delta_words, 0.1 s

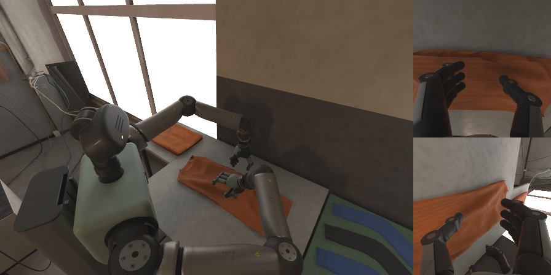R 51 775 635, -54 72 43, -58 -69 43, 69, tips 0 -44 145, 23 43 147, 0 43 147, -23 42 147. L 174 813 822, 1 100 0, 79 -1 -61, 65, tips 0 42 145, 23 -40 147, 0 -41 147, -23 -40 147. Base. Camera 924, -2 59 81, 100 4 0

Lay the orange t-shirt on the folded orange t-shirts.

R left 25 down 1 away 15 tipnear 6 ccw 3 tipright 5 open 1t500500500i500500500m500500500r500499500 L right 0 close 1t500500500m500500500 B500500500
